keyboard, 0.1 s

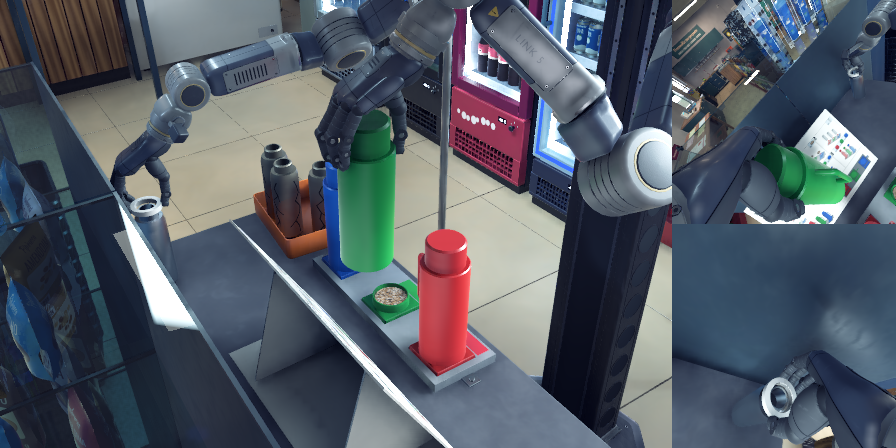R -391 663 1095, 0 100 0, -97 0 -24, 50, tips 14 14 124, 22 80 125, 4 79 125, -12 73 122, -28 87 109. L 15 419 801, 0 100 1, 98 0 21, 69, tips 15 -4 125, 21 -88 125, 5 -88 125, -13 -83 122, -28 -84 109. Base. Camera 844, -3 55 83, 100 6 0

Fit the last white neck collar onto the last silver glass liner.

R> f2 x15 L> x15
